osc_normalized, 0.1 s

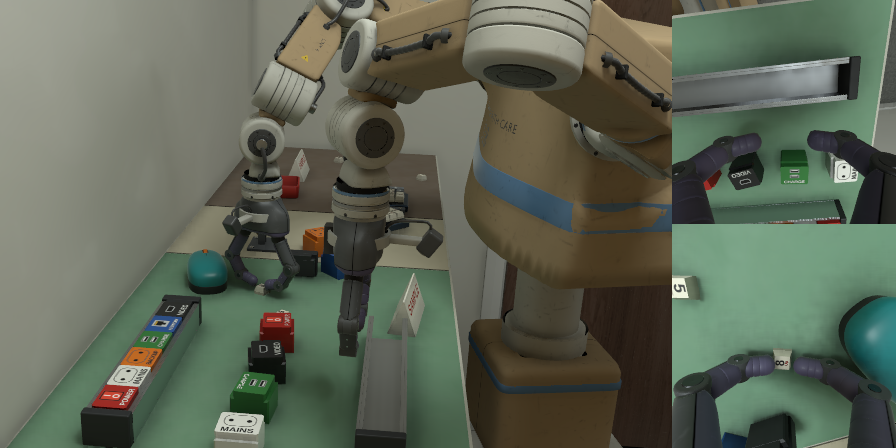R 428 -79 859, 0 -1 -100, 79 -61 0, 15, tips 0 -16 130, 0 16 131. L 338 278 947, 0 0 -100, 27 96 0, 39, tips 0 29 130, 0 -27 131. Base. Camera 465 1079 1355, -12 -94 -32, -99 12 4

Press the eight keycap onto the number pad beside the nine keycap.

[0.001, 0.001, -0.003, 0.000, 0.000, 0.000, 0.87, 0.000, 0.000, 0.000, 0.000, -0.012, 0.001, 0.000, 0.000, 0.000, 0.000, 0.000, 0.000, 0.38, 0.000, 0.000, 0.000, 0.000, 0.000, 0.000, 0.000, 0.000, 0.000]
